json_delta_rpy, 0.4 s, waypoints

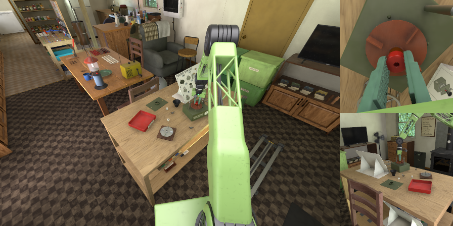R 930 -185 121, 0 0 -100, 36 93 0, 24. Base. Head -8 43. Camera 22 183 892, 72 -10 -68, -14 -99 0

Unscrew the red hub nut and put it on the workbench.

{"arm": {"position": {"x": -0.3, "y": -0.4, "z": 0.5}, "rotation": {"roll": -0.1, "pitch": 0.0, "yaw": -0.1}, "grip": 0.35}, "base": {"forward": -0.1, "left": 0.0, "turn_left": 0.0}, "head": {"pan": -0.1, "tilt": 0.0}}
